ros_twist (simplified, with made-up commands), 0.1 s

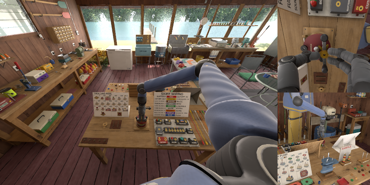R 651 -274 142, 0 0 -100, -91 41 0, 19, tips 0 -21 158, 15 20 159, -15 21 160. Base. Camera 137 -39 935, 72 -28 -63, -37 -93 0

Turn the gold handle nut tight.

twist: {linear: {x: -0.004, y: 0.014, z: 0.004}, angular: {x: 0.00, y: 0.00, z: 1.74}}
gripper: {position: 0.015}
thumb: {thumb_x: 0.000, thumb_y: 0.049, thumb_z: 0.000}
index: {index_x: 0.000, index_y: -0.026, index_z: 0.002}
middle: {middle_x: 0.000, middle_y: -0.042, middle_z: 0.001}
cmd_vel: {linear: {x: 0.000, y: 0.000}, angular: {z: 0.00}}
